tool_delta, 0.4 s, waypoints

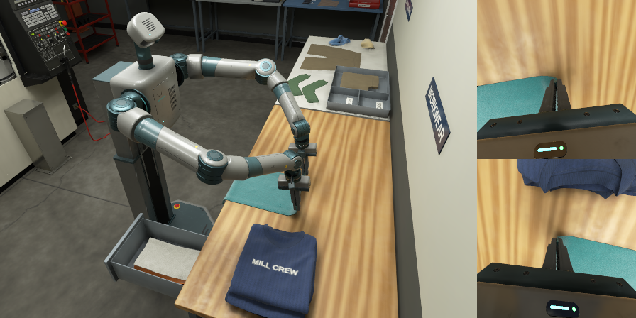R 240 1057 951, 18 98 -7, -93 19 32, 4. L 315 1062 1185, 18 98 -7, 93 -20 -31, 5. Base. Camera 1941, -1 63 77, 100 2 0

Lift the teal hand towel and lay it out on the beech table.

R500577431521500500502 L501434440479500500498 B500500500
